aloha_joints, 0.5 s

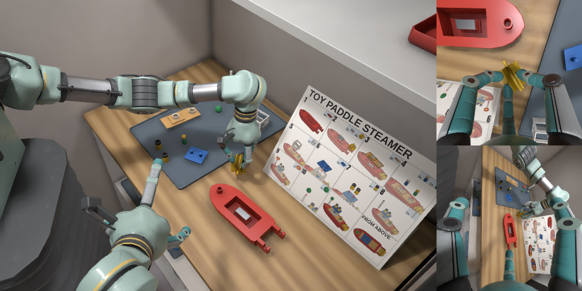R joints 50 43 -38 136 -112 79 -137, 368 -37 327, 7 84 -53, 96 8 26, 142, tips 0 -82 147, 71 41 147, -71 41 147. L joints 53 24 -33 64 100 -132 47, 587 250 88, -7 -17 -98, -94 35 0, 23, tips 0 23 146, 15 -12 145, -13 -10 143. Torso joints 485. Base. Camera 459 -405 881, 6 67 -74, 99 -11 -1
[0.928, 0.415, -0.576, 1.122, 1.753, -2.310, 0.822, 0.16, 0.000, 0.023, 0.146, 0.015, -0.012, 0.145, -0.013, -0.010, 0.143, 0.869, 0.759, -0.658, 2.379, -1.951, 1.385, -2.390, 1.00, 0.000, -0.082, 0.147, 0.071, 0.041, 0.147, -0.071, 0.041, 0.147, 0.485, 0.000, 0.000, 0.000]

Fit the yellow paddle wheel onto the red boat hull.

[0.860, 0.530, -0.577, 1.262, 1.804, -2.299, 1.016, 0.66, 0.000, 0.055, 0.147, 0.047, -0.027, 0.146, -0.047, -0.028, 0.147, 0.870, 0.758, -0.658, 2.380, -1.951, 1.385, -2.389, 1.00, 0.000, -0.082, 0.147, 0.071, 0.041, 0.147, -0.071, 0.041, 0.147, 0.485, 0.000, 0.000, 0.000]
